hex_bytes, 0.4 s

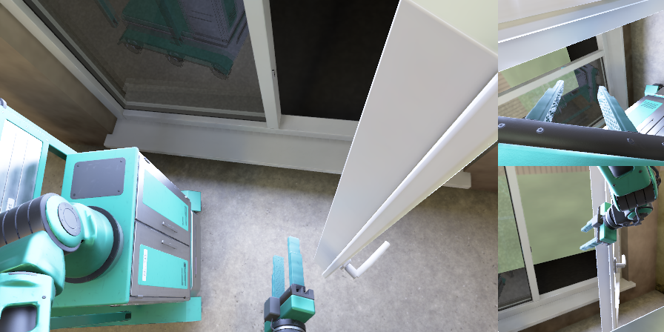R -28 805 97, -2 47 88, -48 77 -42, 67. Camera 1592, -13 93 36, 99 14 0

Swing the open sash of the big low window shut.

C6099652F7577D744B87F
